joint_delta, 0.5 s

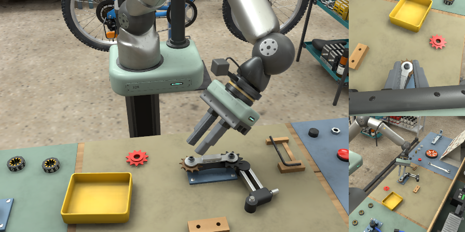R joints -38 39 -22 84 -35 64 -76, 630 89 958, 24 -66 -71, -92 -38 4, 21. Torso joints 440. Base. Camera 1128 -21 1426, -78 10 -62, 13 99 -1

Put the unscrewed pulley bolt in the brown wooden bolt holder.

R480509481503482503554500 B500500500
